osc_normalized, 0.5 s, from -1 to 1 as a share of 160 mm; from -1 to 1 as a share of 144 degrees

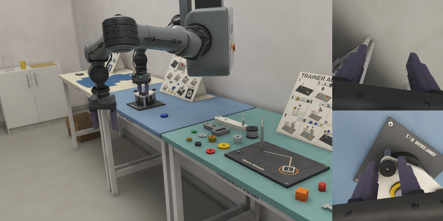R 482 -440 98, 0 0 -100, 100 -4 0, 35. L 379 340 172, 0 0 -100, 100 -1 0, 67. Base. Camera -188 1470 601, 26 -92 -30, -97 -25 -7

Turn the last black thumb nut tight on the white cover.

[0.000, 0.000, 0.000, 0.000, 0.000, -0.040, 1.00, 0.000, 0.000, 0.000, 0.000, 0.000, 0.000, -0.43, 0.000, 0.000, 0.000]
